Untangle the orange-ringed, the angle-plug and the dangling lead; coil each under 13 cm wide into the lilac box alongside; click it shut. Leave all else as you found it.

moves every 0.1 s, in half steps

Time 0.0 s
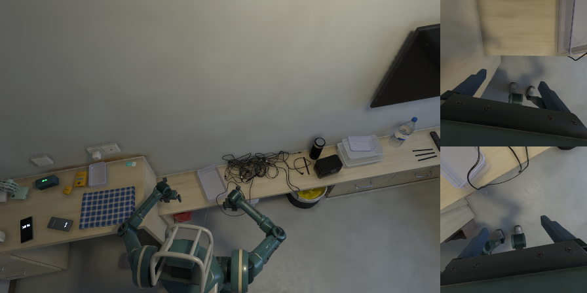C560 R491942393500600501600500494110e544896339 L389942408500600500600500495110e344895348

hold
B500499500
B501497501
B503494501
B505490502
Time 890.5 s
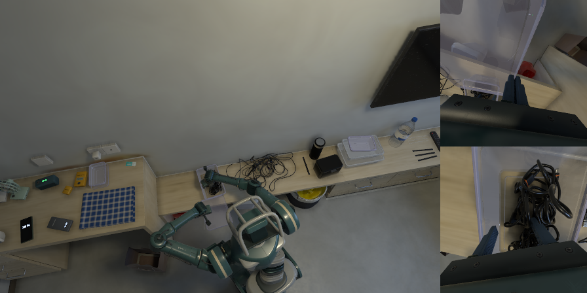C560 R443993455486598513584505554070e521934423 L439957389495599515404500471001e393877331

R504526501
R504528501
R504530501
R504532499
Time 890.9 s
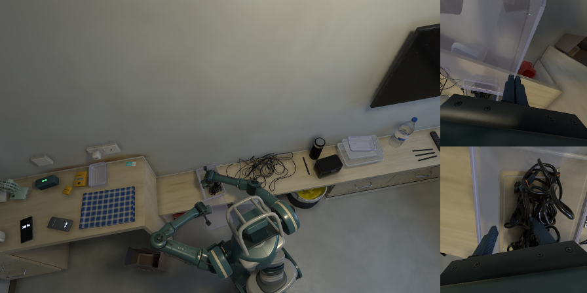C560 R443994456486598513584505554069e521934423 L439956389495599515404500471001e393877331

R504534499
R500500500500500500500
hold
hold
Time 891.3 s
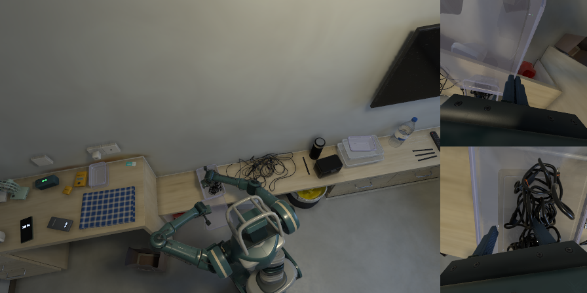C560 R443994456486598513584505554069e521935423 L439957390495599515404500471001e393877331

hold
hold
hold
R500500500498500500485
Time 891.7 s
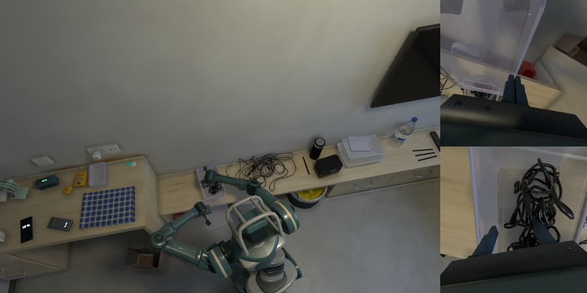C560 R443994456486598513584504554067e521934423 L439957390495599515404500471001e393877331

R500498500497502497500
hold
hold
hold
hold
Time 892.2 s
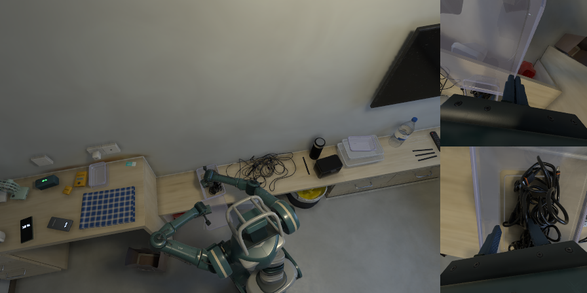C560 R443993456488599512585504553054e519933422 L439957390495599515404500471001e393877331

hold
R500504500
R500508500
R500512500
R502514500
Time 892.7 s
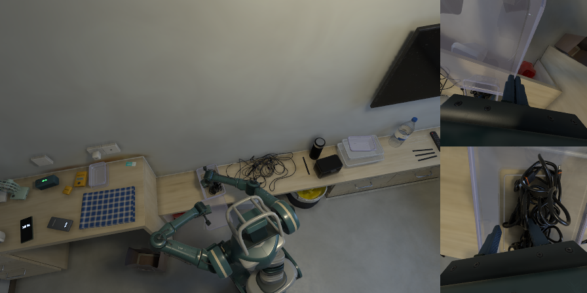C560 R443995456488599512585504553054e519934422 L439957390495599515404500471001e393877331

R502514500
R500514500
R500514500
R500514500
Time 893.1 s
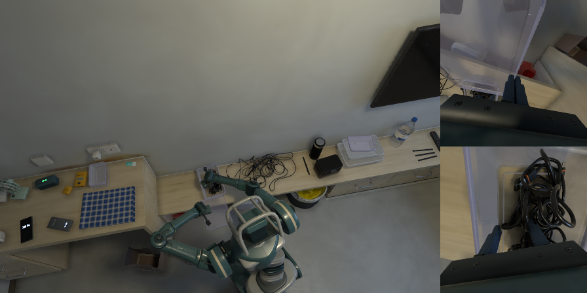C560 R443997456488598512585504553054e519934421 L439957390495599515404500471001e393877331

R500514500
R500516500
R502516500
R500498500
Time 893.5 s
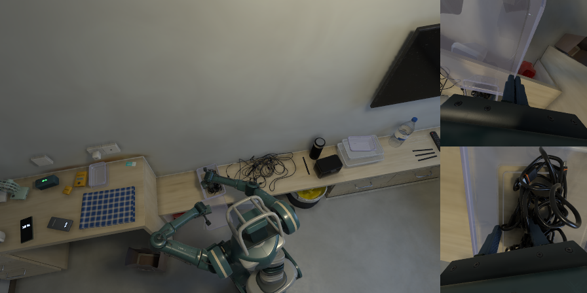C560 R443998456488598513585504553054e518935420 L439956390495599515404500471001e393877331

hold
hold
R502504500
hold
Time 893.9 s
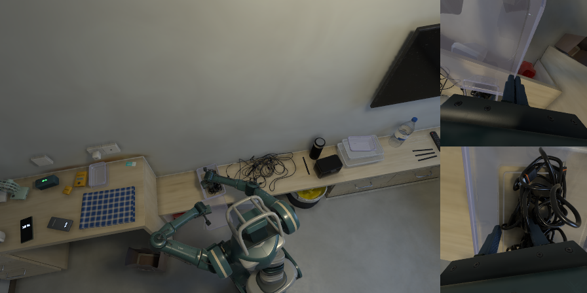C560 R443998456488598512585504553054e518934421 L439957390495599515404500471001e393877331

hold
R498500501500500500492
R493500502
R494498501502500500495
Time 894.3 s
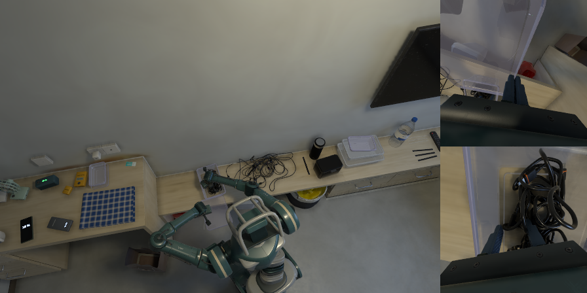C560 R442998456488598512585504553045e518934420 L439957390495599515404500471001e393877331

hold
hold
hold
hold
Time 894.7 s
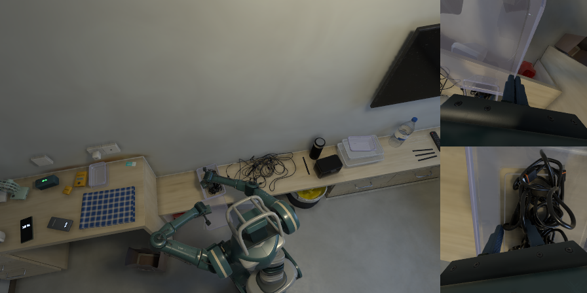C560 R442997456488598513585503553045e518934420 L439957390495599515404500471001e393877331

hold
R500504500
R500506500
R498508500
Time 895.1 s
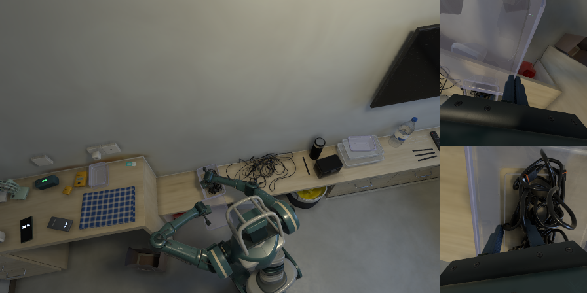C560 R442998456488598513585503553045e517934420 L439957390495599515404500471001e393877331

R500510500
R500512500
R500500500
hold
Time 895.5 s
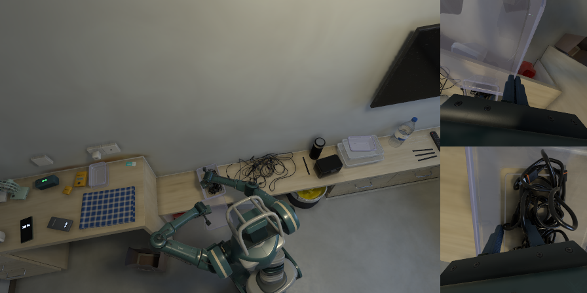C560 R442998456488598513585503553045e517934420 L439957390495599515404500471001e393877331

hold
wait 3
R504502501498500500490
R508500502498500500490
R511502505498500500490
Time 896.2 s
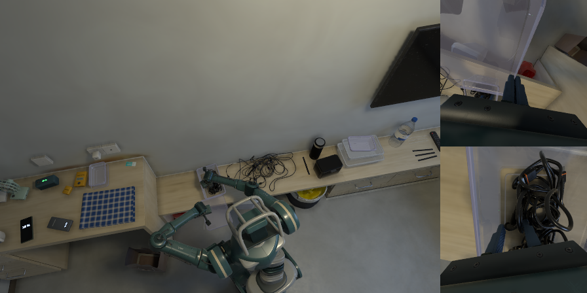C560 R442997456487598513585504553036e518934420 L439957390495599515404500471001e393877331

R511506507500500500490
R513508507500500498490
R511508507500500498490
R509510504499502498490
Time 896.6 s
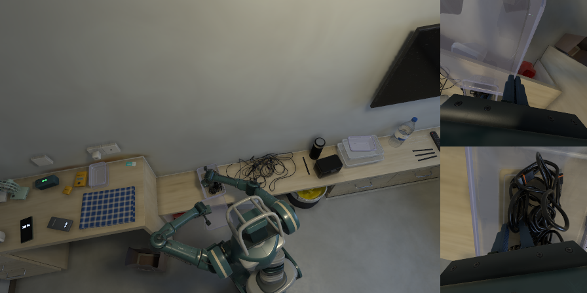C560 R443997457487598513584505554021e519934422 L439957390495599515404500471001e393877331

R509512504499502498490
R508512502500502498491
R508512502500500498493
R506512501499500496494
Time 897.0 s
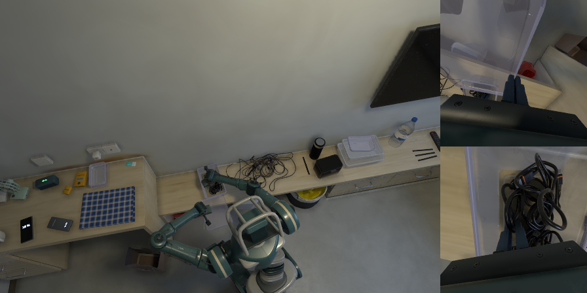C560 R444997457486598513585505553009e520935422 L439957390495599515404500471001e393877331

hold
R506510499
hold
hold
